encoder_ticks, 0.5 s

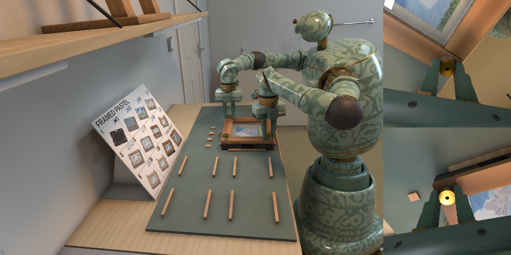R joints 113 -13 -89 58 -120 113 130, 531 125 70, 1 1 -100, -100 9 -1, 22. L joints 120 81 -91 137 143 -121 -152, 370 324 70, -1 1 -100, -94 -34 1, 22. Torso joints 191. Base. Camera 434 1290 531, 21 -89 -40, -98 -19 -10
3339,1897,1031,2712,680,3328,3531,22,3409,2967,1015,3606,3678,668,322,22,191,0,0,2048

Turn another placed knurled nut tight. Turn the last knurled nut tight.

3319,1898,1065,2710,635,3353,3904,13,3388,2967,1034,3602,3677,672,186,13,192,0,0,2048
